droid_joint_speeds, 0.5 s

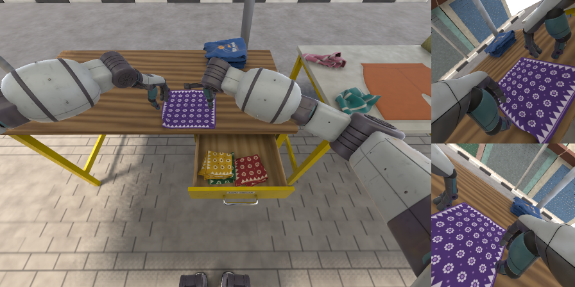R joints 84 26 -71 97 27 -78 63, 800 25 872, 6 1 -100, 100 5 6, 38, tips 21 29 153, 30 87 155, 6 87 155. L joints 91 55 -79 100 57 -52 30, 787 251 874, 0 2 -100, -94 35 1, 37, tips 21 -29 153, 30 -87 154, 5 -87 154. Torso joints 461. Base. Head 0 56. Camera 197 0 1408, 56 0 -83, 0 -100 0

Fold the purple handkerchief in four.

[0.02, -0.07, -0.02, -0.19, 0.09, 0.04, -0.05, 0.68, 0.000, 0.000, 0.000, 0.000, 0.000, 0.000, 0.000, 0.000, 0.000, -0.09, -0.15, 0.05, -0.10, -0.37, -0.20, 0.62, 0.69, 0.000, 0.000, 0.000, 0.000, 0.000, 0.000, 0.000, 0.000, 0.000, -0.001, 0.000, 0.000, 0.000, 0.00, 0.00]
